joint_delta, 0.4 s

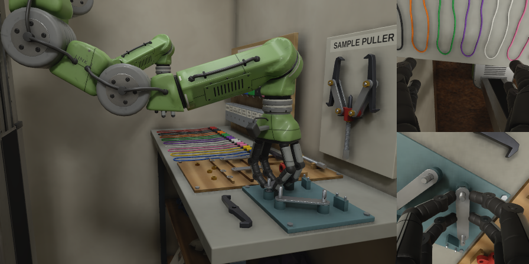R joints 12 -8 54 60 130 134 3, 499 -289 34, 0 -1 -100, -43 91 -1, 15, tips 19 -15 146, 18 15 146, -18 15 146, -18 -16 146. L joints 27 -35 87 63 64 -152 127, 393 355 119, 0 0 -100, 0 -100 0, 126, tips 18 74 147, 18 -74 147, -18 -74 147, -18 74 147. Torso joints 773. Base. Camera 153 -828 259, 30 94 -18, 95 -31 -1

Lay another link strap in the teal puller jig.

R500499490507510486509485t500508497i500489496m500487495r500513495 B500500500
